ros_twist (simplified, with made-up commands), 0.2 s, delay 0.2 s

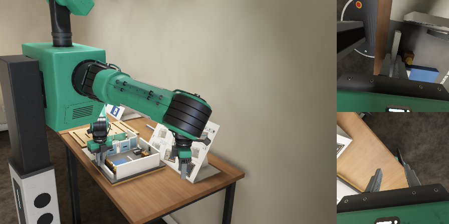R 320 -422 154, 0 0 -100, -61 -79 0, 52. L 207 30 40, -1 1 -100, 99 -14 -1, 12. Base. Camera -410 -1091 757, 65 68 -33, 73 -68 3

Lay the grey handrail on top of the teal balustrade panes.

right_twist: {linear: {x: 0.000, y: 0.000, z: 0.000}, angular: {x: 0.00, y: 0.00, z: 0.00}}
right_gripper: {position: 0.052}
left_twist: {linear: {x: 0.000, y: 0.002, z: 0.056}, angular: {x: 0.00, y: 0.00, z: 0.00}}
left_gripper: {position: 0.024}
cmd_vel: {linear: {x: 0.000, y: 0.000}, angular: {z: 0.00}}
